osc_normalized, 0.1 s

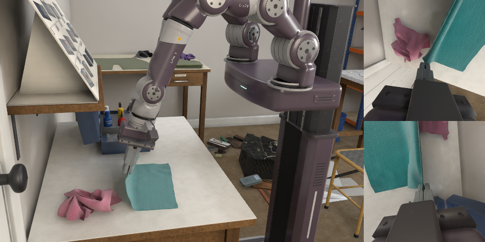R 511 0 110, 45 19 -88, 89 -5 45, 5. L 543 240 120, 28 3 -96, -96 0 -28, 2. Base. Camera 612 1099 574, -23 -91 -35, -97 23 3

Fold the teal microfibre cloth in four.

[0.000, 0.000, -0.016, 0.000, 0.000, 0.000, 1.00, -0.024, 0.003, -0.017, 0.000, 0.000, 0.000, 0.93, 0.000, 0.000, 0.000]
